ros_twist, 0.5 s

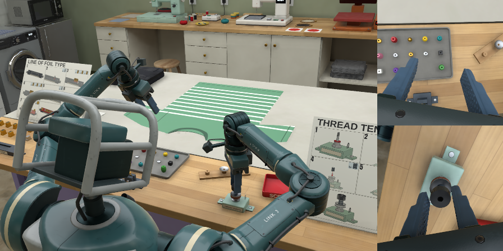R 492 -127 77, -2 1 -100, 82 57 -1, 31. L 568 216 256, 46 -12 -88, -25 -97 0, 60. Base. Camera -444 -488 764, 79 43 -43, 46 -89 -6

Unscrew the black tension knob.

right_twist: {linear: {x: 0.000, y: 0.000, z: 0.001}, angular: {x: -0.04, y: 0.02, z: -2.07}}
right_gripper: {position: 0.031}
left_twist: {linear: {x: 0.000, y: 0.000, z: 0.000}, angular: {x: 0.00, y: 0.00, z: 0.00}}
left_gripper: {position: 0.060}
cmd_vel: {linear: {x: 0.000, y: 0.000}, angular: {z: 0.000}}
